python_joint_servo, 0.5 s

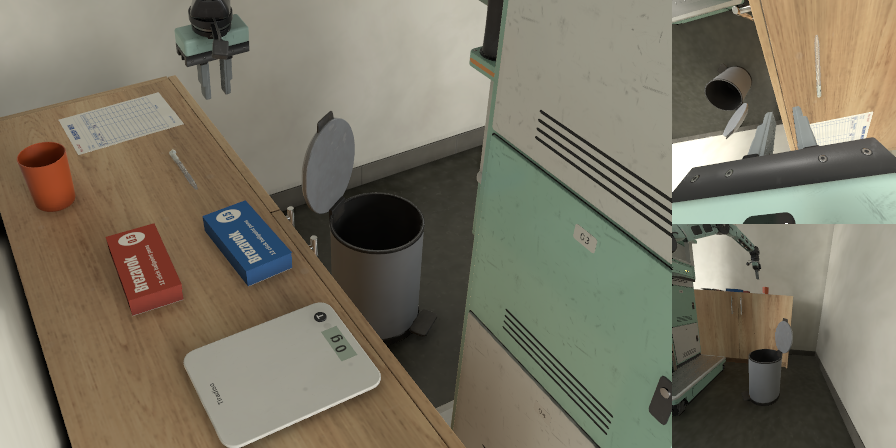R joints -54 50 11 54 -17 73 64, 589 444 944, 14 0 -99, -3 100 0, 25. Torso joints 574. Camera -549 799 1589, 69 -35 -63, -47 -88 -2
arm.servo_j([-0.946, 0.881, 0.198, 0.939, -0.291, 1.268, 1.120])
arm.gripper.move(0.025)
torso.move(0.574)

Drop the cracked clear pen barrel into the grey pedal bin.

arm.servo_j([-1.077, 1.154, 0.143, 0.627, -0.354, 1.256, 1.177])
